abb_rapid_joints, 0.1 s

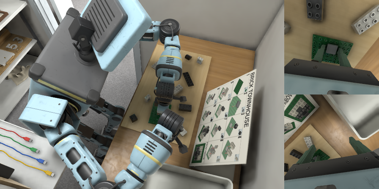R joints 121 42 -80 109 93 -99 99, 488 -184 124, -1 0 -100, -52 -85 1, 110. L joints 123 14 -98 102 -91 82 -92, 444 -1 33, 0 0 -100, -2 -100 0, 42. Torso joints 332. Base. Camera 490 -487 986, -16 51 -85, 97 23 -4
T_ROB_R: MoveAbsJ [121.2,41.7,-80.4,108.8,92.6,-99.2,98.9], vmax, fine, tool0;
T_ROB_R: g_MoveTo 110.0;
T_ROB_L: MoveAbsJ [122.8,13.7,-98.0,102.4,-91.2,82.2,-92.2], vmax, fine, tool0;
T_ROB_L: g_MoveTo 41.9;
Set_torso [331.8];
Set_base [0.0,0.0,0.0];

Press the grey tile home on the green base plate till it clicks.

T_ROB_L: MoveAbsJ [123.0,13.7,-97.9,102.4,-91.0,82.4,-92.2], vmax, fine, tool0;
Set_base [0.0,0.1,0.0];
